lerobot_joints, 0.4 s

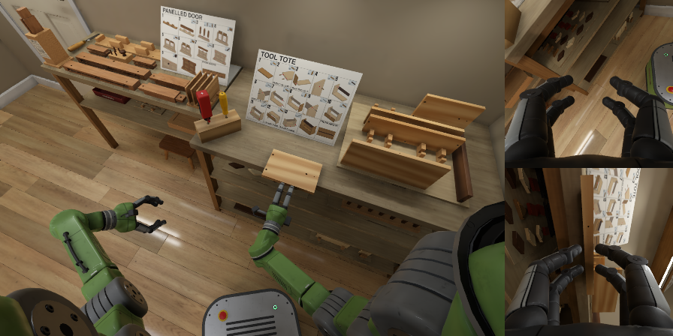R joints -33 -10 7 62 -82 -79 147, 501 -192 788, 87 -50 -1, 0 0 100, 19, tips 18 -18 145, 18 17 146, -18 17 146, -18 -17 146. L joints 40 -11 46 47 85 -115 -5, 470 282 788, 34 -66 -66, -92 -11 -37, 54, tips 19 38 146, 18 -31 147, -18 -31 147, -18 31 146. Torso joints 727. Base. Camera 103 -8 1562, 55 -8 -83, -13 -99 0
{"right_j1.pos": -32.8, "right_j2.pos": -10.3, "right_j3.pos": 7.3, "right_j4.pos": 62.0, "right_j5.pos": -82.4, "right_j6.pos": -78.8, "right_j7.pos": 146.7, "right_grip.pos": 15, "right_thumb_x.pos": 18.5, "right_thumb_y.pos": -17.6, "right_thumb_z.pos": 145.3, "right_index_x.pos": 18.4, "right_index_y.pos": 17.2, "right_index_z.pos": 146.0, "right_middle_x.pos": -18.4, "right_middle_y.pos": 17.3, "right_middle_z.pos": 146.0, "right_ring_x.pos": -18.4, "right_ring_y.pos": -17.0, "right_ring_z.pos": 146.1, "left_j1.pos": 39.7, "left_j2.pos": -11.1, "left_j3.pos": 46.4, "left_j4.pos": 47.0, "left_j5.pos": 85.3, "left_j6.pos": -115.1, "left_j7.pos": -5.4, "left_grip.pos": 43, "left_thumb_x.pos": 18.5, "left_thumb_y.pos": 38.3, "left_thumb_z.pos": 146.4, "left_index_x.pos": 18.4, "left_index_y.pos": -31.4, "left_index_z.pos": 146.9, "left_middle_x.pos": -18.4, "left_middle_y.pos": -31.3, "left_middle_z.pos": 146.9, "left_ring_x.pos": -18.4, "left_ring_y.pos": 30.6, "left_ring_z.pos": 146.5, "t1.pos": 727.3, "forward.pos": 0.0, "left.pos": 0.0, "turn_left.pos": 0.0}

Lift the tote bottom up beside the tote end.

{"right_j1.pos": -33.9, "right_j2.pos": -20.8, "right_j3.pos": 15.6, "right_j4.pos": 80.5, "right_j5.pos": -59.5, "right_j6.pos": -92.8, "right_j7.pos": 143.9, "right_grip.pos": 28, "right_thumb_x.pos": 18.5, "right_thumb_y.pos": -24.9, "right_thumb_z.pos": 146.3, "right_index_x.pos": 18.4, "right_index_y.pos": 26.0, "right_index_z.pos": 146.8, "right_middle_x.pos": -18.4, "right_middle_y.pos": 26.1, "right_middle_z.pos": 146.9, "right_ring_x.pos": -18.4, "right_ring_y.pos": -25.7, "right_ring_z.pos": 146.2, "left_j1.pos": 27.7, "left_j2.pos": -11.6, "left_j3.pos": 47.9, "left_j4.pos": 52.5, "left_j5.pos": 80.3, "left_j6.pos": -118.8, "left_j7.pos": -16.5, "left_grip.pos": 21, "left_thumb_x.pos": 18.5, "left_thumb_y.pos": 23.0, "left_thumb_z.pos": 146.5, "left_index_x.pos": 18.4, "left_index_y.pos": -18.4, "left_index_z.pos": 145.9, "left_middle_x.pos": -18.4, "left_middle_y.pos": -18.3, "left_middle_z.pos": 145.9, "left_ring_x.pos": -18.4, "left_ring_y.pos": 18.0, "left_ring_z.pos": 145.4, "t1.pos": 727.4, "forward.pos": 0.0, "left.pos": 0.0, "turn_left.pos": 0.0}
